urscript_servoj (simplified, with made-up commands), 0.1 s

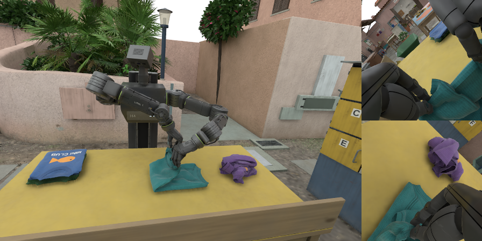R joints 114 0 -114 91 117 -42 -6, 439 149 910, -1 -19 -98, 7 98 -19, 0, tips 12 31 104, 19 43 106, 3 40 106, -11 38 102, -23 40 92. L joints 80 48 -78 84 125 -64 -62, 568 145 911, 1 -23 -97, -5 97 -24, 0, tips 14 -36 104, 18 -47 107, 3 -41 105, -11 -38 102, -23 -40 92. Torso joints 632. Base. Camera 1211 4 1329, -92 21 -32, 19 98 7
right: servoj([1.9966, -0.0044, -1.9831, 1.5957, 2.0448, -0.7275, -0.0988])
right: rq_move(255)
right: set_thumb([0.012, 0.031, 0.104])
right: set_index([0.019, 0.043, 0.106])
right: set_middle([0.003, 0.040, 0.106])
right: set_ring([-0.011, 0.038, 0.102])
right: set_little([-0.023, 0.040, 0.092])
left: servoj([1.3931, 0.8463, -1.3666, 1.4627, 2.1875, -1.1098, -1.0901])
left: rq_move(255)
left: set_thumb([0.014, -0.036, 0.104])
left: set_index([0.018, -0.047, 0.107])
left: set_middle([0.003, -0.041, 0.105])
left: set_ring([-0.011, -0.038, 0.102])
left: set_little([-0.023, -0.040, 0.092])
set_torso([0.632])
set_base([0.000, 0.000, 0.0000])

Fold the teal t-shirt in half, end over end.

right: servoj([1.9360, -0.0885, -1.9612, 1.5019, 1.9905, -0.7734, -0.0589])
right: set_thumb([0.020, 0.073, 0.075])
right: set_index([0.014, 0.015, 0.089])
right: set_middle([0.005, 0.026, 0.097])
right: set_ring([-0.011, 0.039, 0.102])
left: servoj([1.3555, 0.8875, -1.3720, 1.4363, 2.2441, -1.1120, -1.1926])
left: set_thumb([0.020, -0.077, 0.074])
left: set_index([0.015, -0.019, 0.091])
left: set_middle([0.004, -0.030, 0.097])
left: set_ring([-0.011, -0.039, 0.102])
